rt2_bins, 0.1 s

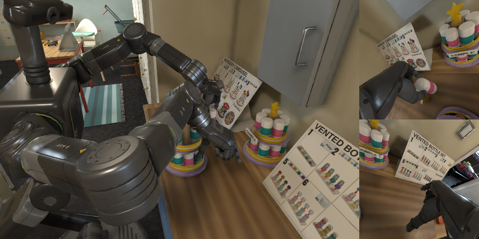R 505 -233 220, -1 0 -100, 91 -42 -1, 72, tips 15 -12 123, 15 106 124, 6 43 74, -10 40 66, -22 39 59. L 606 81 194, 0 0 -100, -84 -55 0, 21, tips 15 -21 124, 15 -70 126, 6 -44 67, -10 -40 60, -21 -40 54. Base. Camera 277 -700 675, 20 82 -53, 97 -24 -2

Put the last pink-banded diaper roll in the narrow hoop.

0 133 114 126 128 128 128 64 128 128 128 128 128 128 128 128 128 128 128 128 128 128 128 124 115 141 128 128 118 237 128 128 128 128 128 128 128 128 127 128 128 128 128 128 128 128 128 128
